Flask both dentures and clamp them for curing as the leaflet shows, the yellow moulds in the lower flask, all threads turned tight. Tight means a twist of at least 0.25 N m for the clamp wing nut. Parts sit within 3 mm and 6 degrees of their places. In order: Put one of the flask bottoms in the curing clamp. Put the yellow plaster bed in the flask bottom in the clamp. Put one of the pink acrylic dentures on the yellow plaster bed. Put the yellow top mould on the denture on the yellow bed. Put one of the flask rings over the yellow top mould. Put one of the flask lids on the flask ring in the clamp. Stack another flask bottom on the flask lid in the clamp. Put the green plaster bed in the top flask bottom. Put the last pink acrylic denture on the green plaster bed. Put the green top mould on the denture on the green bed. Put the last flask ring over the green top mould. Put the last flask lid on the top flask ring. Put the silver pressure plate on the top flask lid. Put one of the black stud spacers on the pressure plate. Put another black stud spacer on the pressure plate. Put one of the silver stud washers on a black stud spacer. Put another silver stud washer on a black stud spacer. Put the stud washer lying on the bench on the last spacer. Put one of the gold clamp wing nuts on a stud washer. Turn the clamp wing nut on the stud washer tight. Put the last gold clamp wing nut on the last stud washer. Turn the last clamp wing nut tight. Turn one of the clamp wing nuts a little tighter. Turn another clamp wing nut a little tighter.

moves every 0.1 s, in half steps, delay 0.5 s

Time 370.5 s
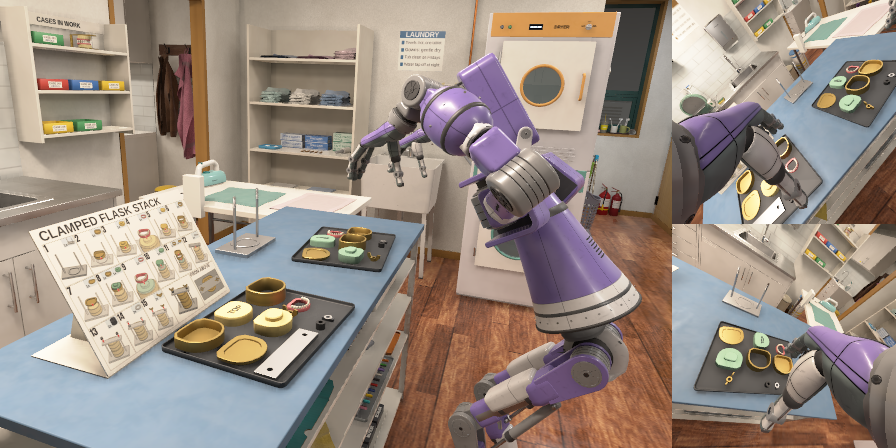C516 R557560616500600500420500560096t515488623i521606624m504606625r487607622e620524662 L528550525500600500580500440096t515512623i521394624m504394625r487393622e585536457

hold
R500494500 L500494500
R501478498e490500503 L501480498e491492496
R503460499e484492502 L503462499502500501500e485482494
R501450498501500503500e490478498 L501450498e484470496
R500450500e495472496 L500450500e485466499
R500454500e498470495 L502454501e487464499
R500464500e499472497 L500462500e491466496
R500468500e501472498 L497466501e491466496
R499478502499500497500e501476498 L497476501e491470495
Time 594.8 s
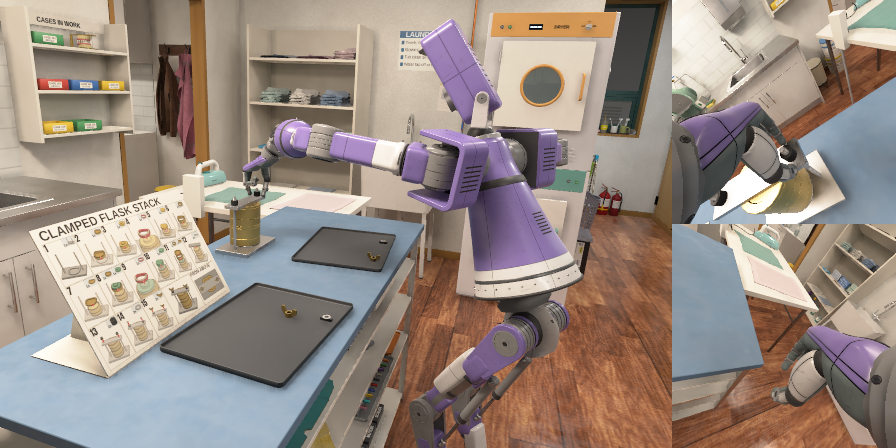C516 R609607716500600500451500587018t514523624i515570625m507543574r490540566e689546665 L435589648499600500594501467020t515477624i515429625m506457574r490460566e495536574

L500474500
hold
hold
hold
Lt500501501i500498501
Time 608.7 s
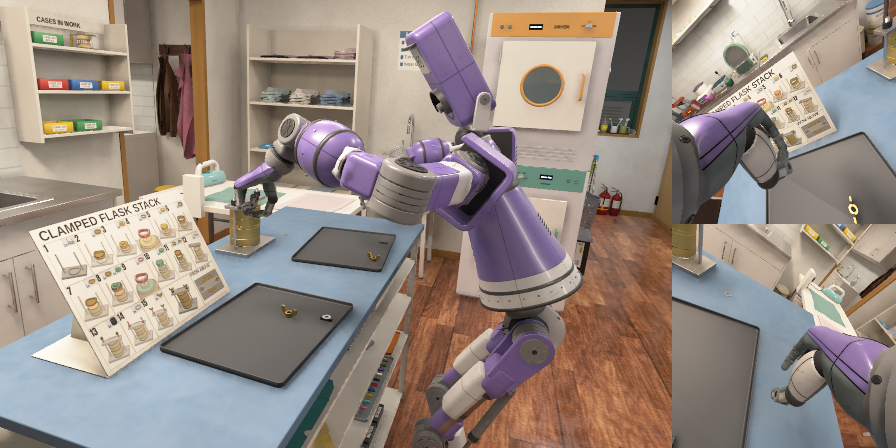C516 R531607684500600500417500555018t514523624i515570625m507543574r490540566e625547676 L460572501500600500599500484000t517461606i519449608m507457568r490459561e534540442

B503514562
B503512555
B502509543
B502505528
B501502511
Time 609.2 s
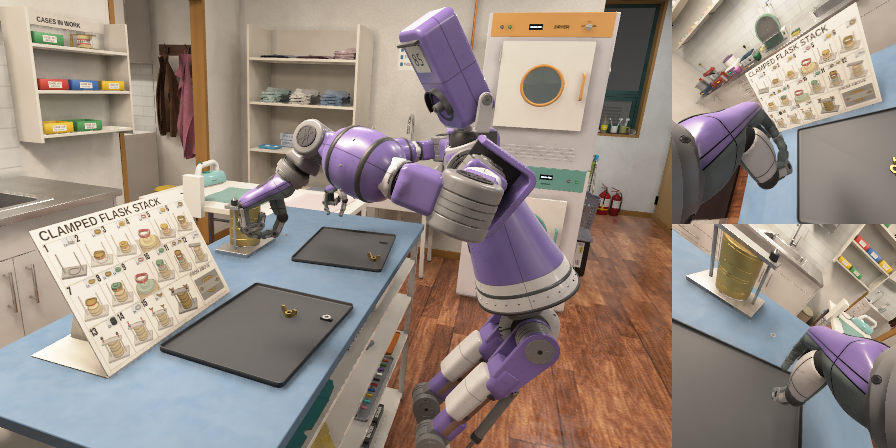C516 R496607656500600500406500533018t514523624i515570625m507543574r490540566e590547670 L471572460500600500600500508000t517461606i519449608m507457568r490459561e557540421

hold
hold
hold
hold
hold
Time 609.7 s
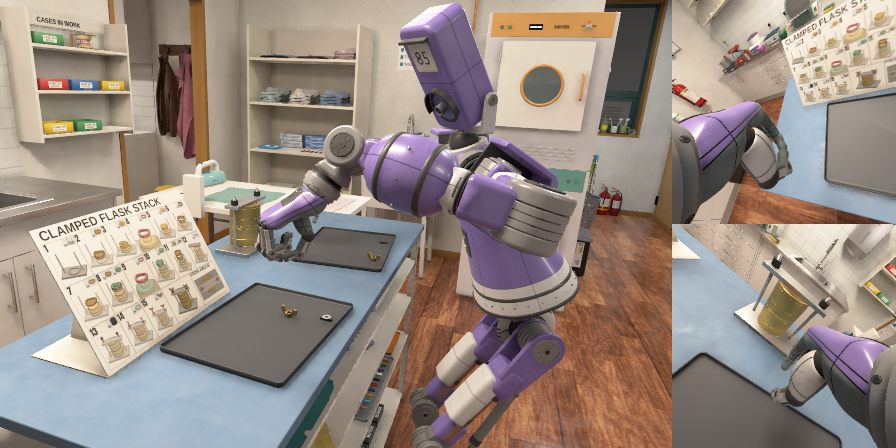C516 R479607635500600500402500520018t514523624i515570625m507543574r490540566e570547664 L482573439500600500598500522000t517461606i519449608m507457568r490459561e573540412

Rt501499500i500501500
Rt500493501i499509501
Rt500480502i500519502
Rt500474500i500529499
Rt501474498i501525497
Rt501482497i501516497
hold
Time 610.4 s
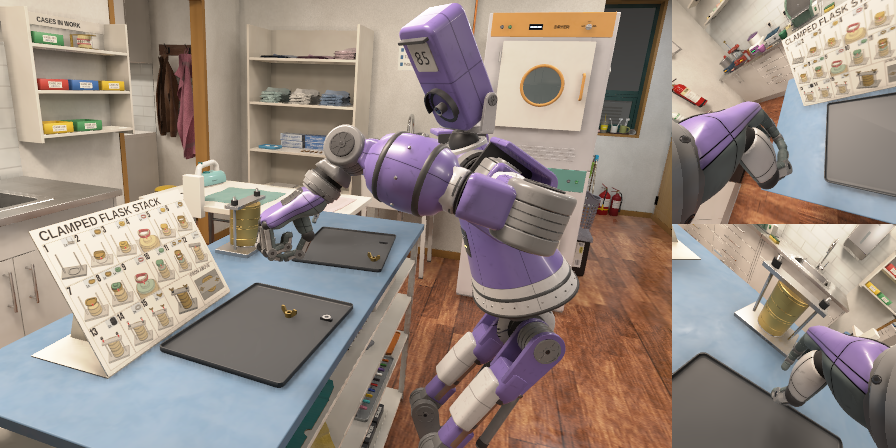C516 R479607636500600500402500520019t515523624i515571626m507543574r490540566e571547664 L482573439500600500598500522000t517461606i519449608m507457568r490459561e573540413

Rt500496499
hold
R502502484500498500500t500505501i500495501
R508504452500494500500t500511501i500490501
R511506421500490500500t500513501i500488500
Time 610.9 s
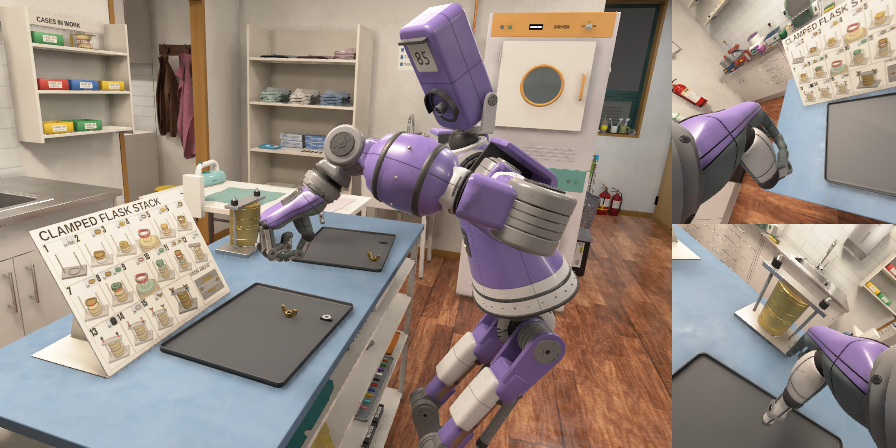C516 R479607636500600500402500520069t515490624i515605624m507543574r490540566e571547664 L482573439500600500598500522000t517461606i519449608m507457568r490459561e573540413

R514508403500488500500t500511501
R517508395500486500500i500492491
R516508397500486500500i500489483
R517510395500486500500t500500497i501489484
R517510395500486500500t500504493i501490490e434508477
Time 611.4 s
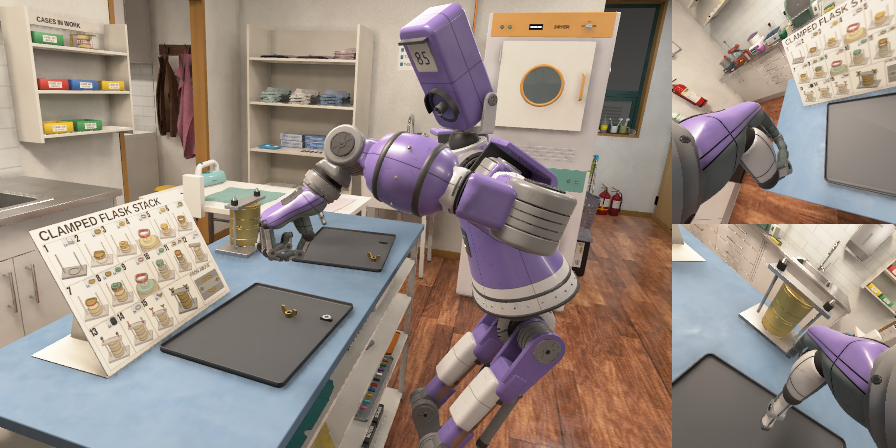C516 R481608629500600500401500517060t515494624i515595626m507543574r490540566e568547663 L482572439500600500598500522000t517461606i519449608m507457568r490459561e573540413

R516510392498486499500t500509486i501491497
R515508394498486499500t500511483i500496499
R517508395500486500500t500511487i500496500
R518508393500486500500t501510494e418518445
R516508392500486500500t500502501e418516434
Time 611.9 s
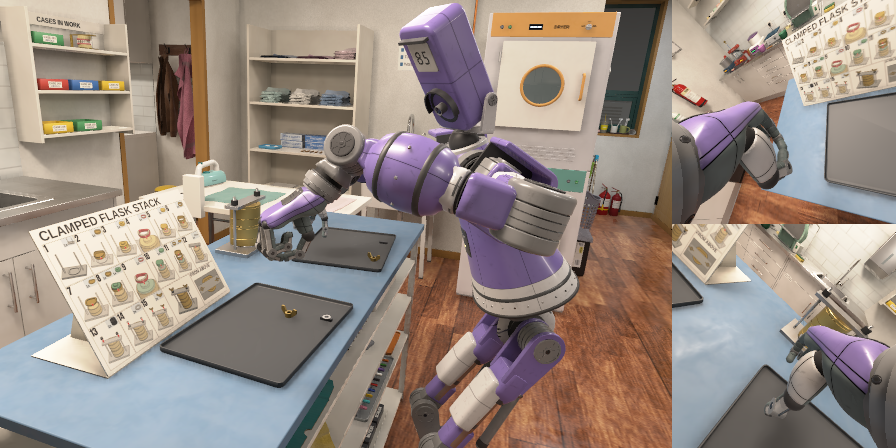C516 R485610600500600500400500504042t516504624i516578609m507543574r490540566e553550659 L482573439500600500598500522000t517461606i519449608m507457568r490459561e573540413

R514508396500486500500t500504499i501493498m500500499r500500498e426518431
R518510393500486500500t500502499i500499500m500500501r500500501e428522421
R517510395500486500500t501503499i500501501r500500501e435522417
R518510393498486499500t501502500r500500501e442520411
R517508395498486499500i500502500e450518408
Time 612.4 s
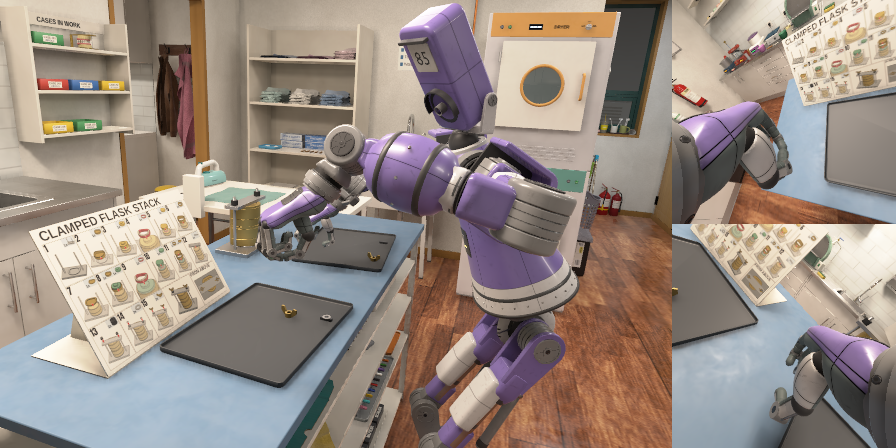C516 R490613571500600500400500491021t516520607i517570608m507543574r490540566e531555645 L482573439500600500598500522000t517461606i519449608m507457568r490459561e573540413

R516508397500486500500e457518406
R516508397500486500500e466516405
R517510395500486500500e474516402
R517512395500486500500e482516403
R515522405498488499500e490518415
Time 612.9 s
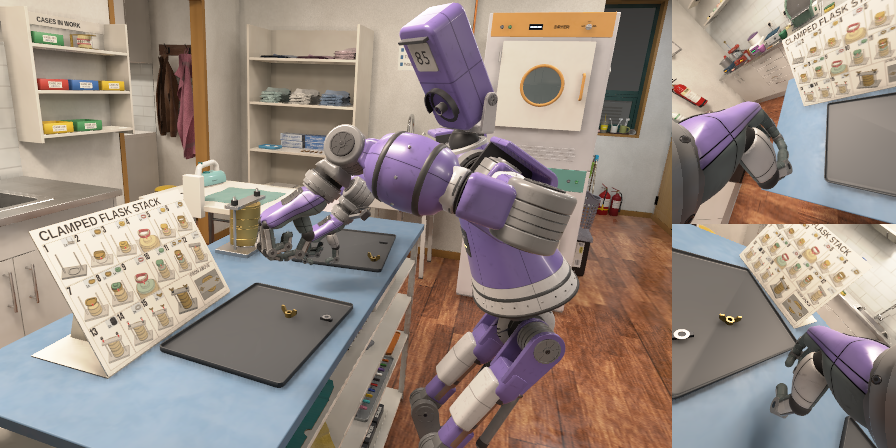C516 R495615542500600500403500478017t517524607i517569608m507543575r490540566e514561620 L482573439500600500598500522000t517461606i519449608m507457568r490459561e573540413

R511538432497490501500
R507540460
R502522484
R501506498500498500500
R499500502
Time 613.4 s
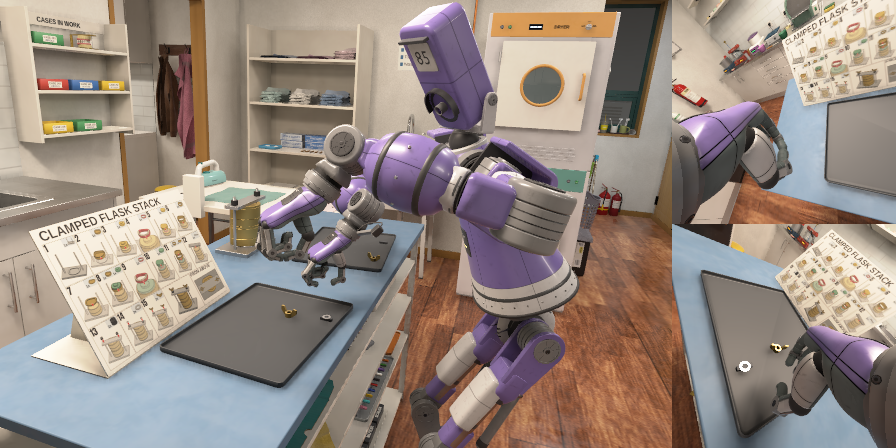C516 R499618513500600501406501465017t517524607i517570607m507543575r490540566e508565594 L482572439500600500598500522000t517461606i519449608m507457568r490459561e573540413

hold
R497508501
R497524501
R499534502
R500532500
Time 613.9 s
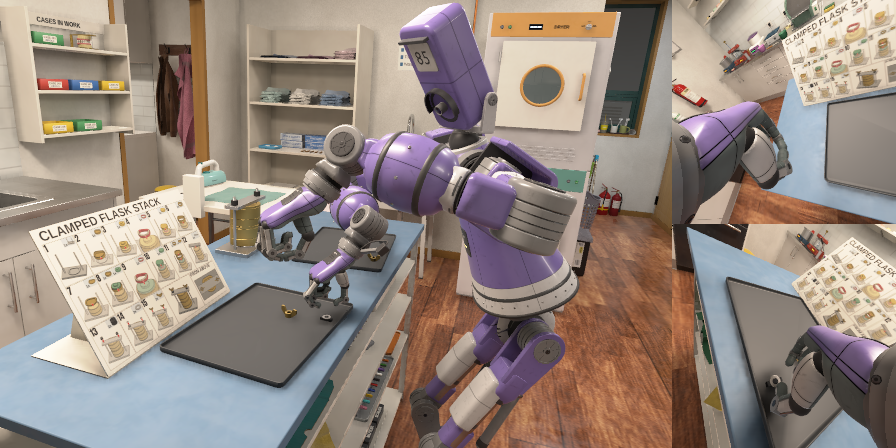C516 R501625505500600500408500461017t517524607i517570607m507543575r490540566e508569589 L482572439500600500598500522000t517461606i519449608m507457568r490459561e573540413

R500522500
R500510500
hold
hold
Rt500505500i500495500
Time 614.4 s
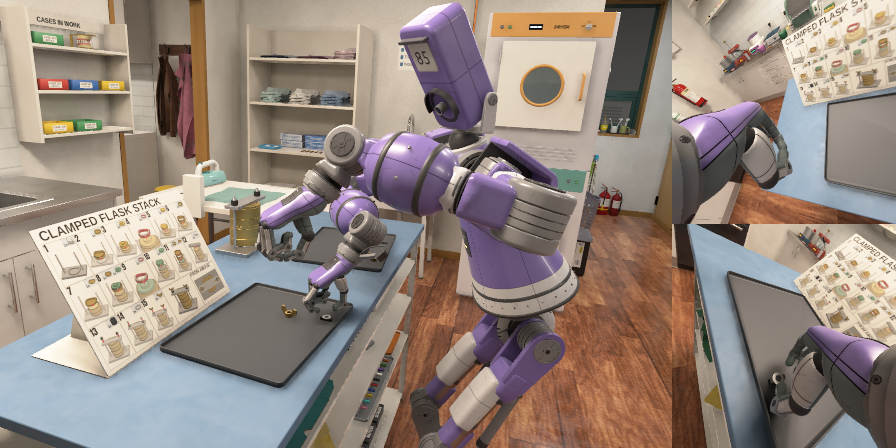C516 R501630505500600500408500461017t517524607i517570607m507543575r490540566e510572589 L482573439500600500598500522000t517461606i519449608m507457568r490459561e573540413

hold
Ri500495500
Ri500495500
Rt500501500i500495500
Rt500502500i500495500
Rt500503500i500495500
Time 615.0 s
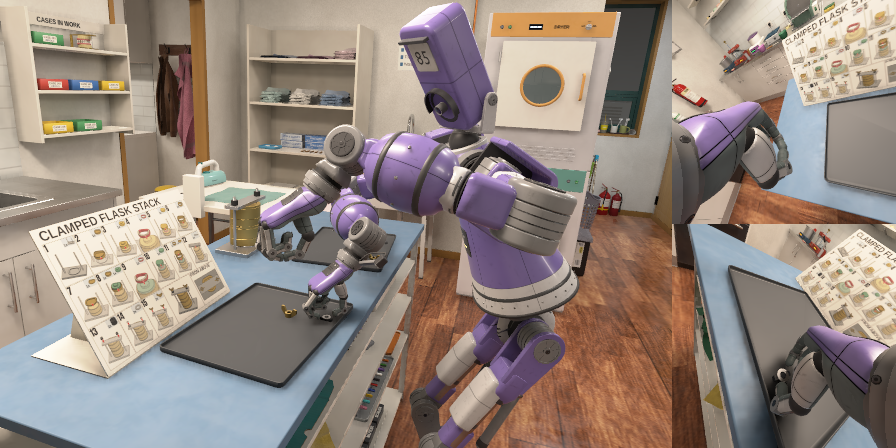C516 R500632505500600500408500461014t517526607i517567608m507543575r490540566e510573589 L482573439500600500598500522000t517461606i519449608m507457568r490459561e573540413

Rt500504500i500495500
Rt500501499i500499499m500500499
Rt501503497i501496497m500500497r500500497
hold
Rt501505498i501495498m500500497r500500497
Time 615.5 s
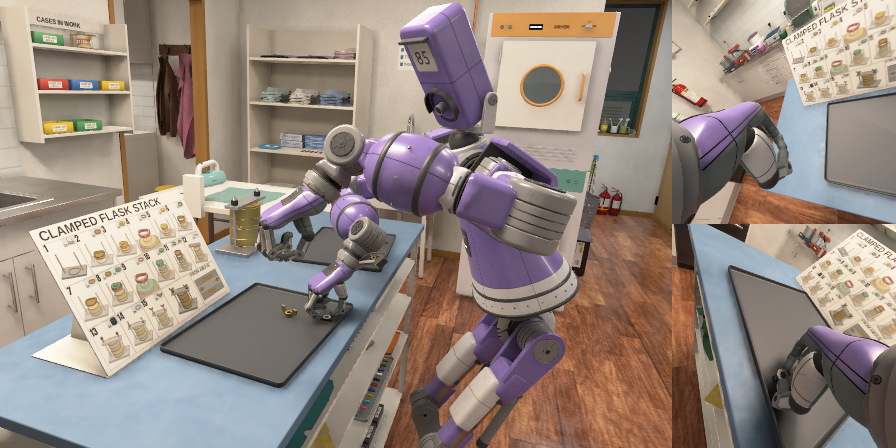C516 R500632505500600500408500461007t517530607i518560608m507543575r490540566e510573589 L482573439500600500598500522000t517461606i519449608m507457568r490459561e573540413

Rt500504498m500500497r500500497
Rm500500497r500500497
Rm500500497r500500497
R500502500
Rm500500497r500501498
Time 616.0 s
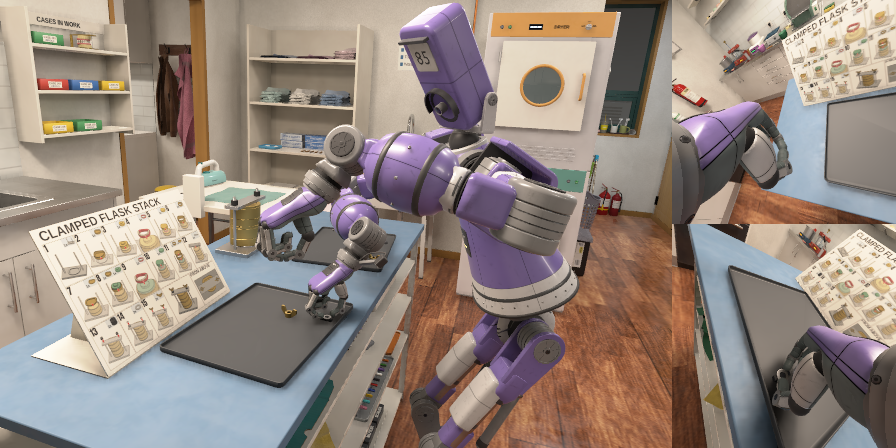C516 R500632505500600500408500461006t518531607i518560608m507543572r490540563e510573589 L482573439500600500598500522000t517461606i519449608m507457568r490459561e573540413

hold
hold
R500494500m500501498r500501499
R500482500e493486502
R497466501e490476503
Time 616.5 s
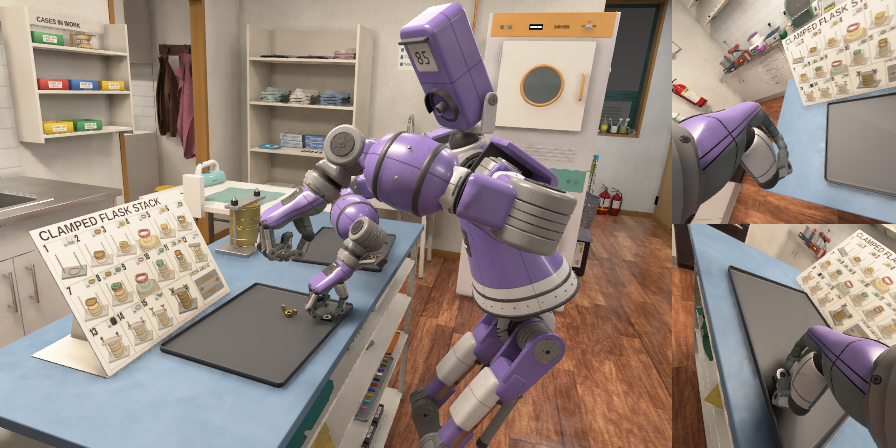C516 R500632505500600500408500461006t518531607i518560608m507543567r490541559e510573589 L482573439500600500598500522000t517461606i519449608m507457568r490459561e573540413

R495456509e492472510
R482452525500504500500e494472528
R468454545500510500500e494468543
R456456564500514500500
R448458574500514500500
R444458579500514500500
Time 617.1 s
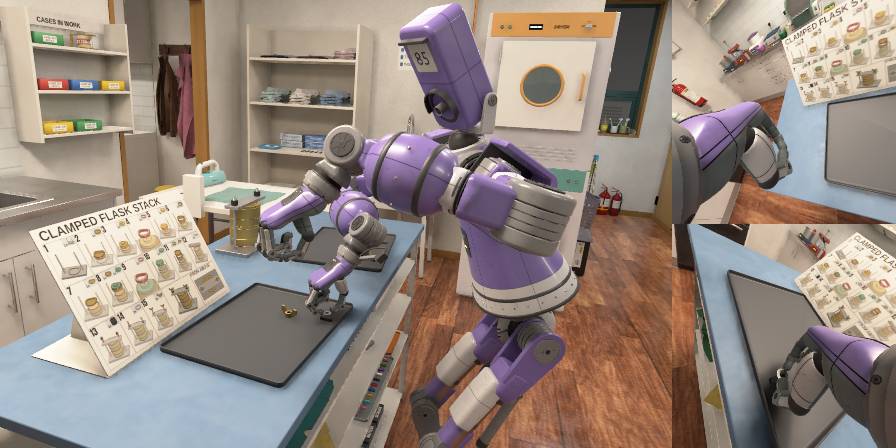C516 R500626506500600500408500461006t518531607i518561609m507544564r490542558e508569590 L482572439500600500598500522000t517461606i519449608m507457568r490459561e573540413

R444460579500516500500e512466569
R444460577500516500500e514466563
R444460579500516500500e519468561
R446460580501514498500t499503499i501494497
R444458579502516501500
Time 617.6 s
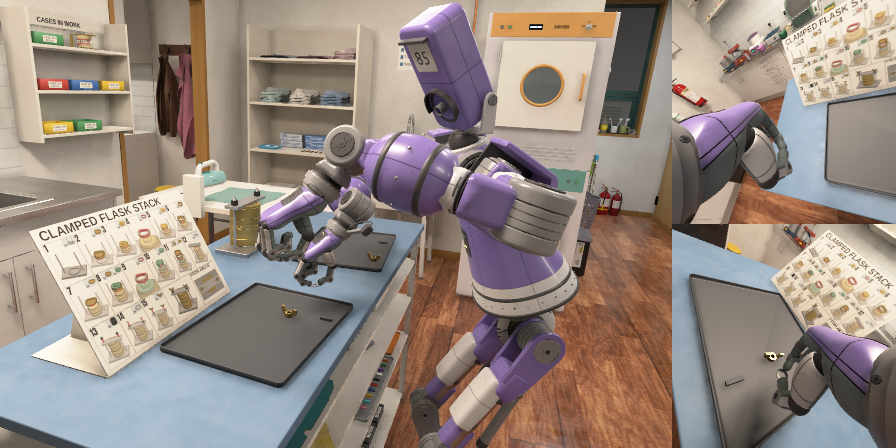C516 R489614521500600500404500471006t518531607i518561609m507544564r490542558e509561607 L482573439500600500598500522000t517461606i519449608m507457568r490459561e573540413

R444460579502516501500
R444458579500516500500
R443460581500516500500
R446460580500514500500e521474534
R444458579500514500500e519472529
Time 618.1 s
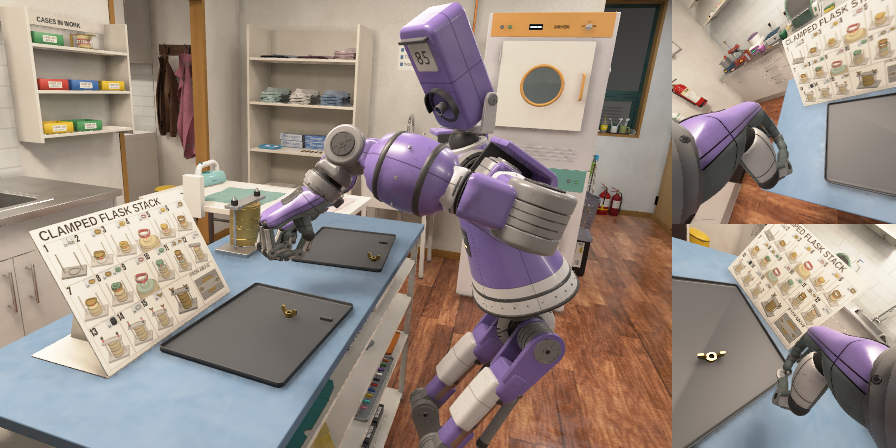C516 R474603543500600500401500485006t518531607i518560609m507544564r490542558e514552623 L482572439500600500598500522000t517461606i519449608m507457568r490459561e573540413

R444460577502514501500
R444460579502516501500
R444460577500516500500
R446466580500516500500
R445472582501514503500
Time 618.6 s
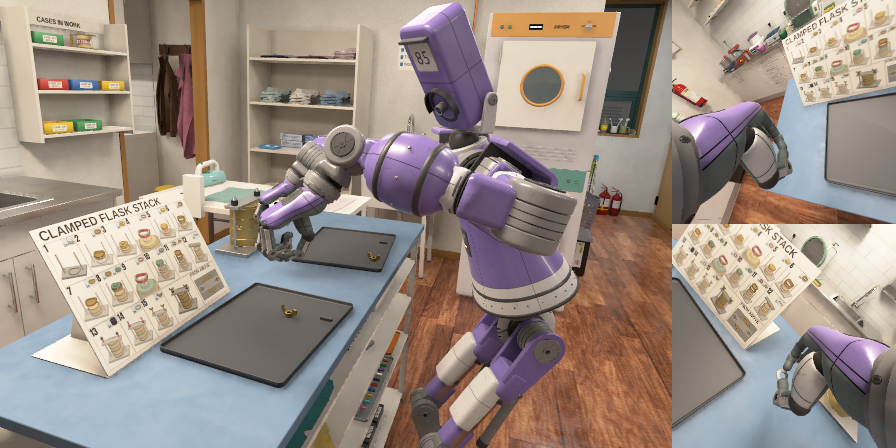C516 R458591565500600500400500500006t517531608i518560608m507544564r490542558e520546633 L482573439500600500598500522000t517461606i519449608m507457568r490459561e573540413

R442480583501514503500e500488500
R439488586500516500500e493488491
R440500584500516500500e487496484
R441508580501516503500
R453520566501512503500 Lt500498499
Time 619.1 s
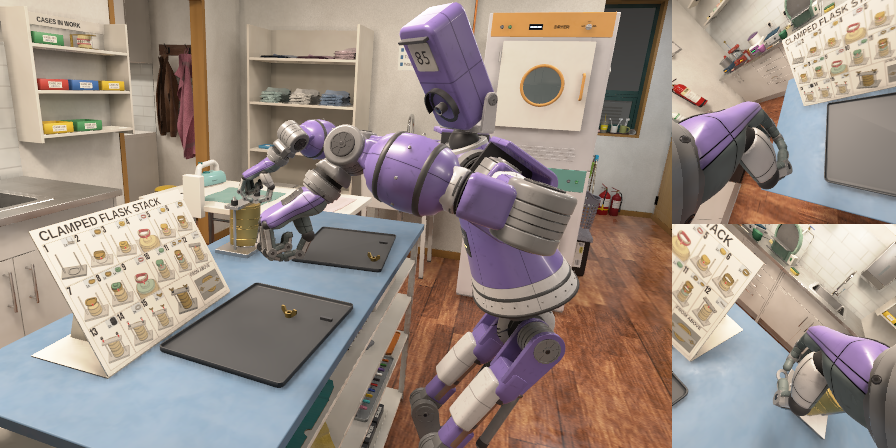C516 R443581587500600500401501515006t517531608i518560608m507544564r490542558e522543635 L482573439500600500598500522000t517461606i519449608m507457568r490459561e573540413

R466526549502510501500
R482520525
R493508508
hold
R501500498
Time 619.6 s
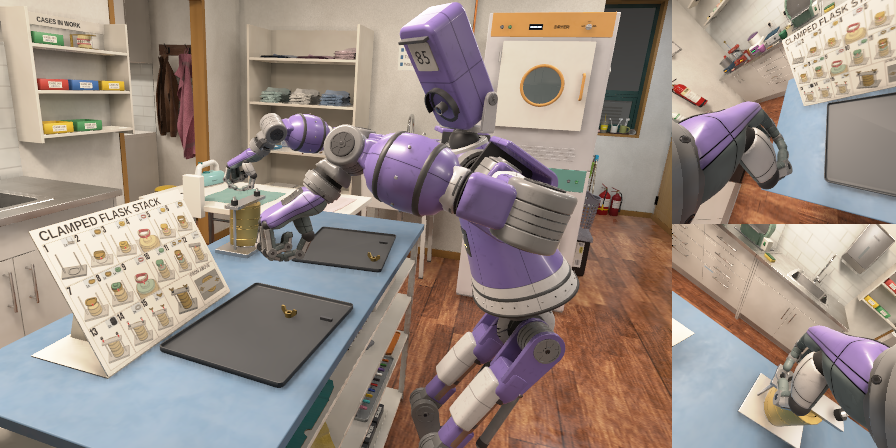C516 R426580610500600500404500529006t517531608i518560608m507544564r490542558e519542631 L482573439500600500598500522000t517461606i519449608m507457568r490459561e573540413

hold
hold
R500512500
R500522500
R500520500
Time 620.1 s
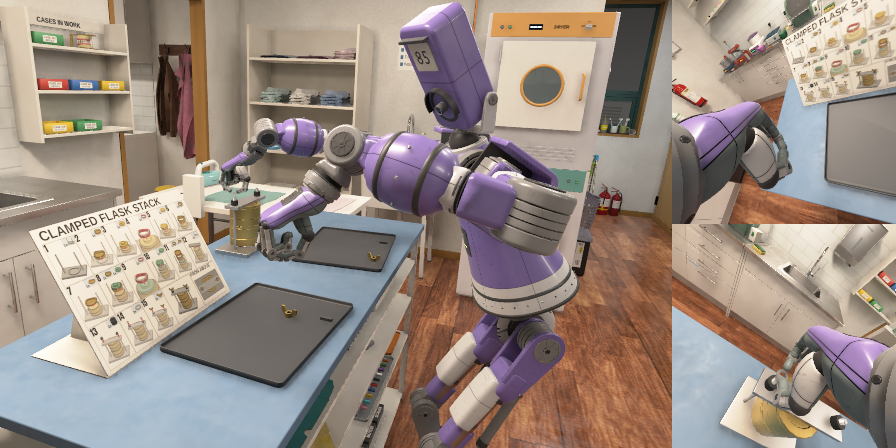C516 R423583615500600500405500532006t517531608i518560608m507544564r490542558e518543630 L482572439500600500598500522000t517461606i519449608m507457568r490459561e573540413

R500514500
R500514500
R500514500
R500510500
hold
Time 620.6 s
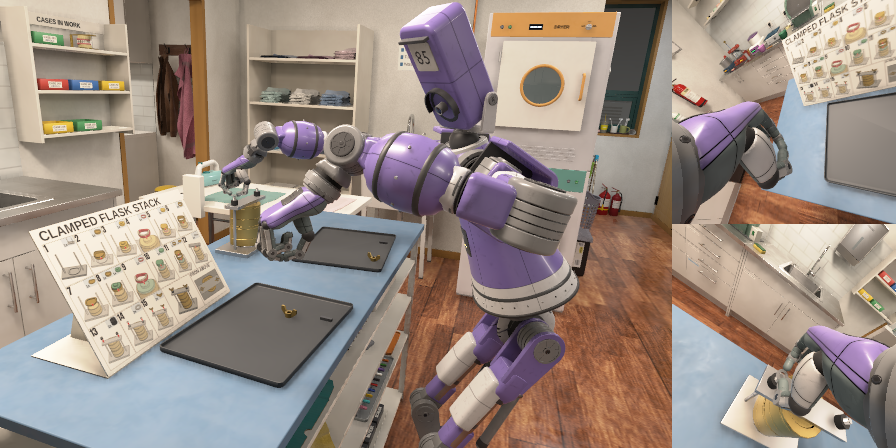C516 R423587615500600500405500532006t517531608i518560608m507544564r490542558e518545630 L482573439500600500598500522000t517461606i519449608m507457568r490459561e573540413

hold
Rt500503498i501496498
Rt500501499i500498499
Rt500499500i500501500
Rt500498500
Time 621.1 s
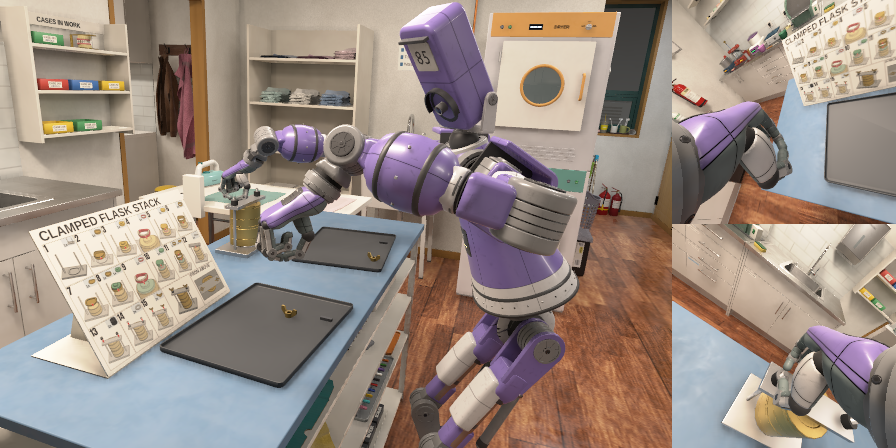C516 R423589615500600500405500532006t517531608i518560608m507544564r490542558e518546630 L482573439500600500598500522000t517461606i519449608m507457568r490459561e573540413

Rt500497501i500502500
Rt500496500i500504500m500500501
Rt500494500i499508500m500499503r500499502
Ri499507499m500499506r500499505
Rt500498499m500500506r500499506
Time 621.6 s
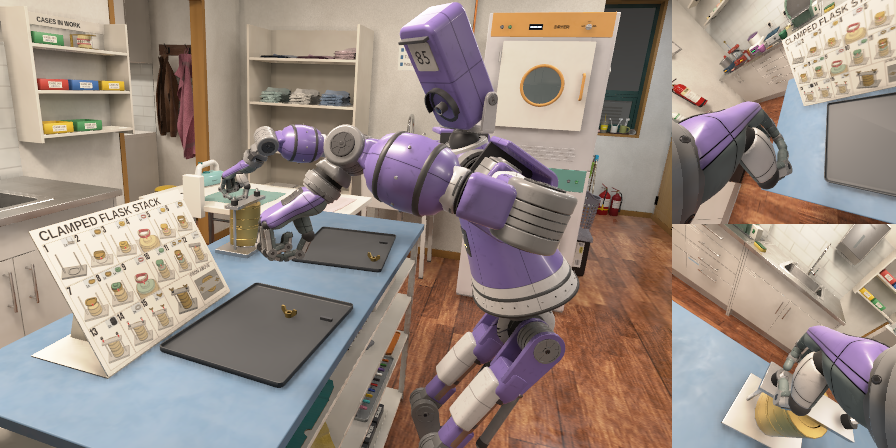C516 R423589615500600500405500532007t517530607i518561608m507544564r490542558e518546630 L482573439500600500598500522000t517461606i519449608m507457568r490459561e573540413

Rm499500506r500499505
Rr500499503
Rr500500502
Rm500500501
hold
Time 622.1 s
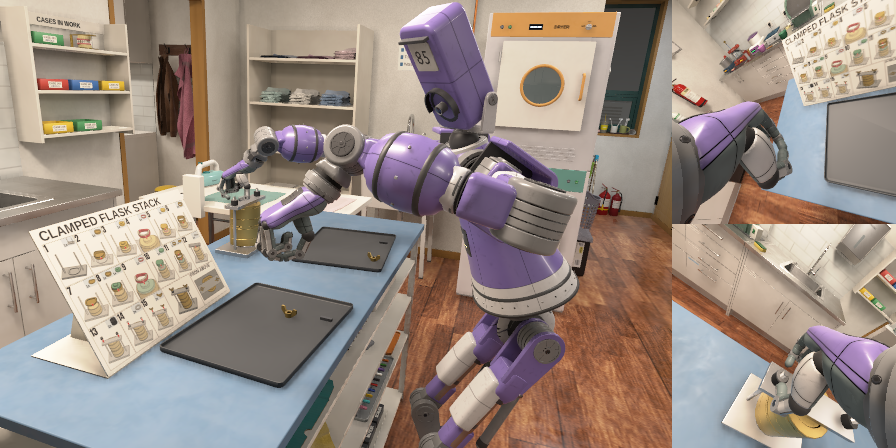C516 R423589615500600500405500532018t517524607i517569608m507543570r490541562e518546630 L482573439500600500598500522000t517461606i519449608m507457568r490459561e573540413

R499494502
R501470503
R506446507
R525454535500498500500e522478532
R542480568e545488556
R554494587498498499500
R556498593498496499500
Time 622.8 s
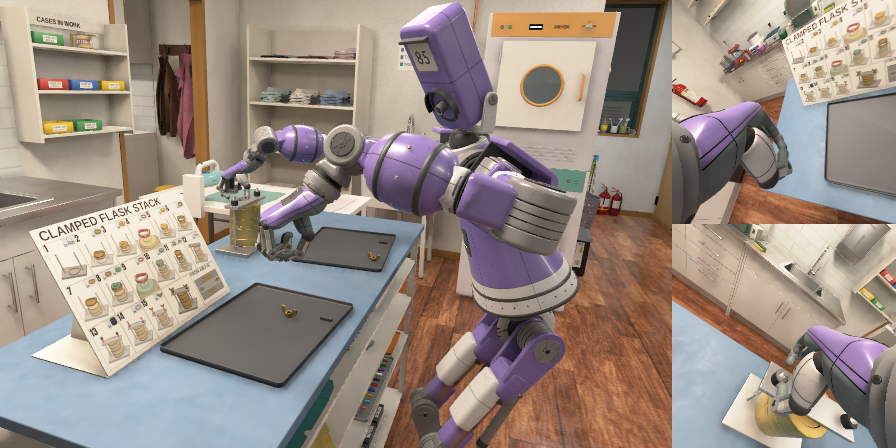C516 R423588615500600500405500532017t517524607i517569607m506543574r490540566e518545630 L482573439500600500598500522000t517461606i519449608m507457568r490459561e573540413

R558508593500496500500
R558508589500496500500
R557522586500496500500
R554540583500496500500
R546558576499496497500
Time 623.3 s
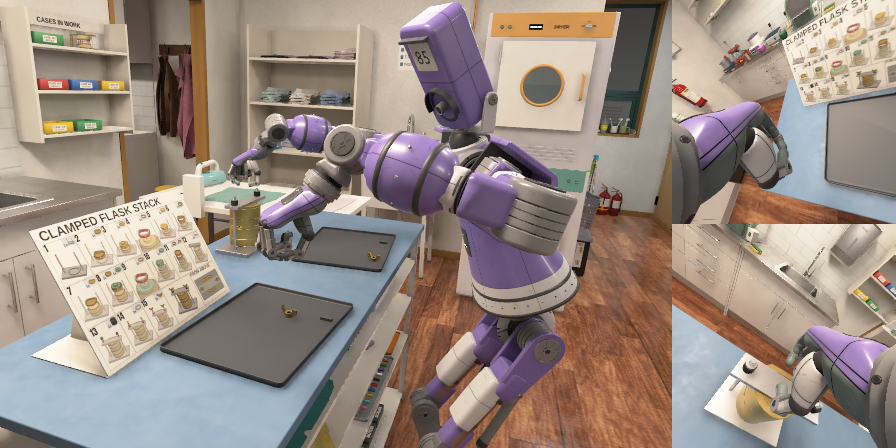C516 R432580630500600500405500530017t517524607i517569607m506543574r490540566e530543644 L482572439500600500598500522000t517461606i519449608m507457568r490459561e573540413

R541574567499496497500
R535584554500496500500
R530592546e527516513
R527596542500498500500e519516507
R522592536500496500500e512520502
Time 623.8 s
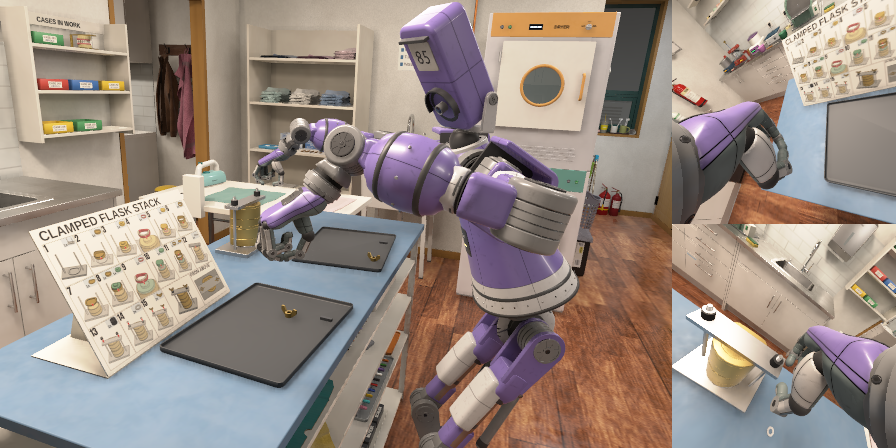C516 R448587654500600500404499526017t517524607i517569607m506543574r490540566e547547656 L482573439500600500598500522000t517461606i519449608m507457568r490459561e573540413

R519590529
R511574517
R505544508
hold
hold
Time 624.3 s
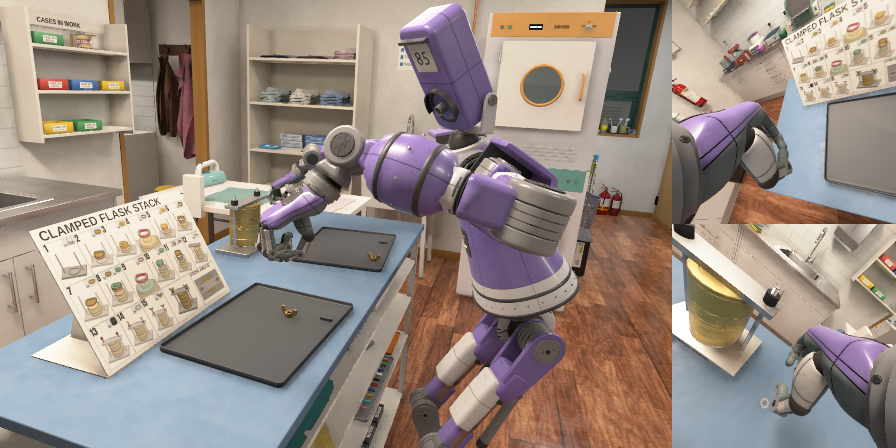C516 R456611668500600500403500523017t517524607i517569607m506543574r490540566e554552659 L482572439500600500598500522000t517461606i519449608m507457568r490459561e573540413

hold
R498524499
R498548499500502500500
R498552499
R499540502
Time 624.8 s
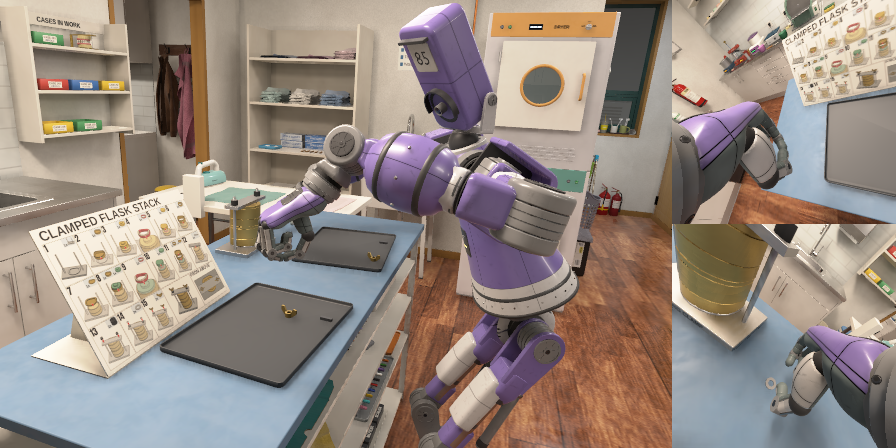C516 R458624671500600500403500522017t517524607i517569607m506543574r490540566e553555658 L482572439500600500598500522000t517461606i519449608m507457568r490459561e573540413

R502524501
hold
hold
R500502500t500505500i500496501
hold
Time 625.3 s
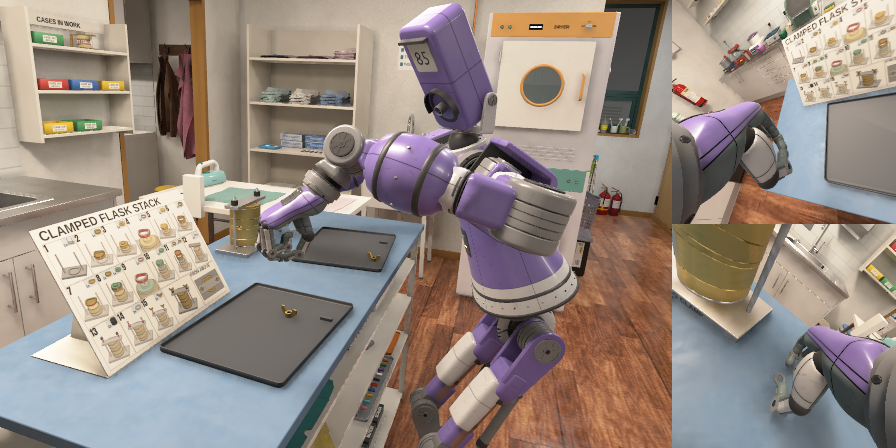C516 R458634671500600500403500523017t517524607i517569607m506543574r490540566e550559656 L482573439500600500598500522000t517461606i519449608m507457568r490459561e573540413

Ri500496501
Ri500495500
Rt500501500
R500502500500500500500t500502500i500495500
Rt500503500i500496501
Rt500503500i500496501
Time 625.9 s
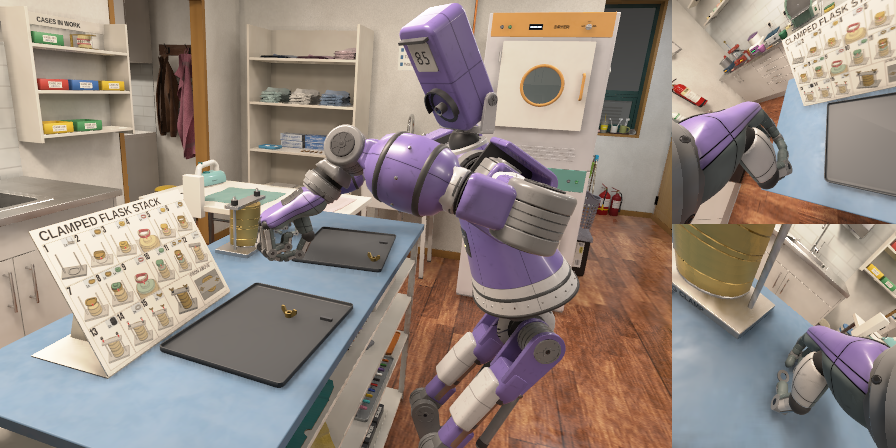C516 R458635671500600500403500523012t517528606i517566608m506543574r490540566e550559656 L482573439500600500598500522000t517461606i519449608m507457568r490459561e573540413

Rt500503500i500495500
Rt500500499i500498499
R502504501t501503498i501496498m500500498r500500498
Rm500500497r500500497
Rt501505498i501496498m500500497
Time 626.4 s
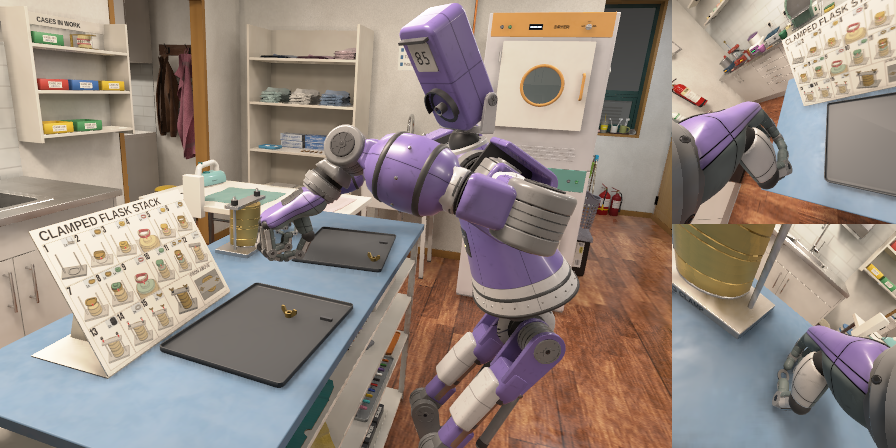C516 R458635671500600500403500523006t517531607i518561608m506543574r490540566e550559656 L482573439500600500598500522000t517461606i519449608m507457568r490459561e573540413

Rt500504498m500500497r500500497
Rm500500497r500500497
Rm500500497
Rm500500497r500500497
hold
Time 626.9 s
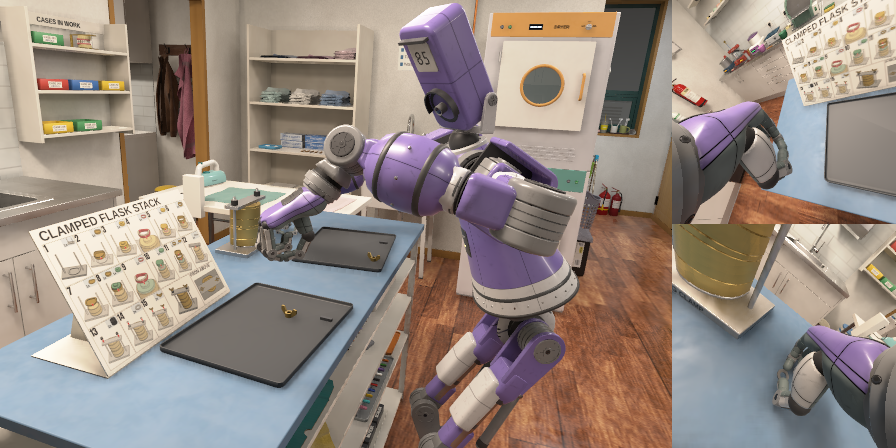C516 R458634671500600500403500523006t518531607i518560608m506543571r490541563e550559656 L482573439500600500598500522000t517461606i519449608m507457568r490459561e573540413

Rm500501498r500501498
hold
Li500501499
R500498500
R500490500
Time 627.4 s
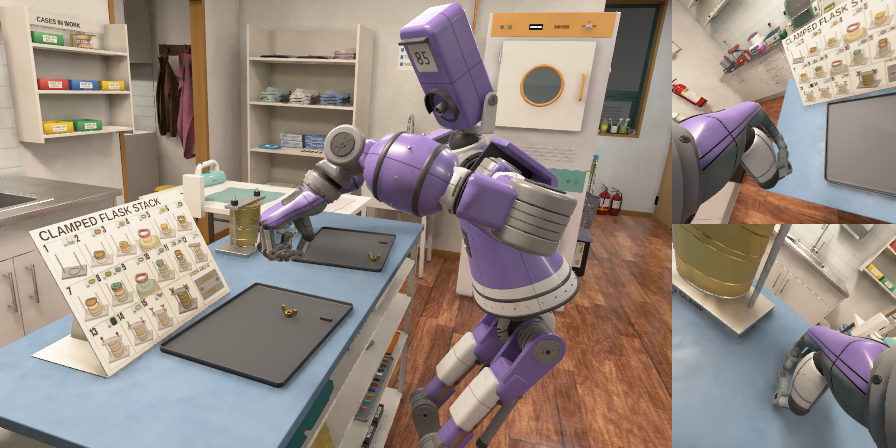C516 R458635671500600500403500523005t518532607i518560608m506544566r490541559e550559656 L482573439500600500598500522000t517461606i519449608m507457568r490459561e573540413

R500476500
R500462500
R498452499
R497446497
R495434496500502500500
R489422489
R484410485500504500500e499470502
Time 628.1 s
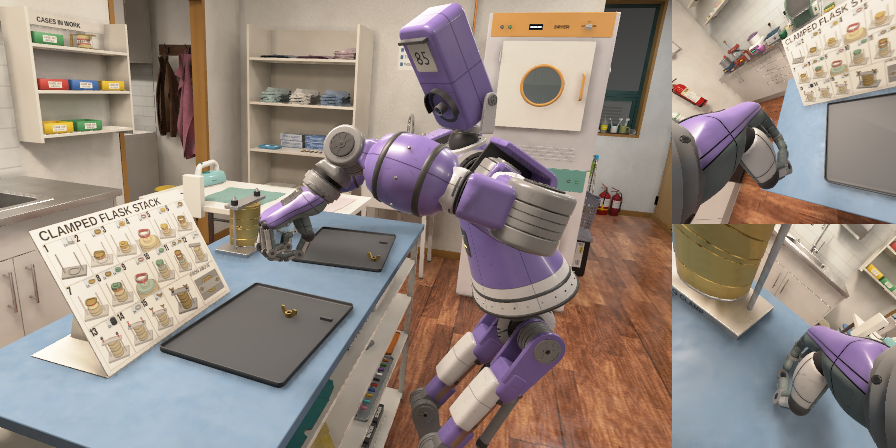C516 R458631671500600500403500523006t518532607i518560608m506544565r490541558e552558657 L482573439500600500598500522000t517461606i519449608m507457568r490459561e573540413

R482402485e494468500
R482400485500504500500
R481402482498504499500
R473404477498504499500
R464414467501504498500
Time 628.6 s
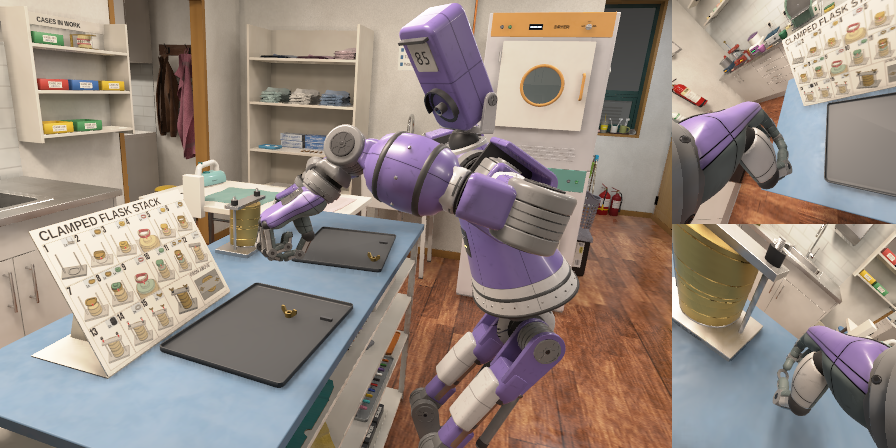C516 R456613669500600500403500525006t518532607i518560608m506544565r490541558e554551659 L482572439500600500598500522000t517461606i519449608m507457568r490459561e573540413

R450436453501506498500
R437470441500506500500
R436500443
R448520452502502501500e449498465
R467526470 Lt500497499i500502499
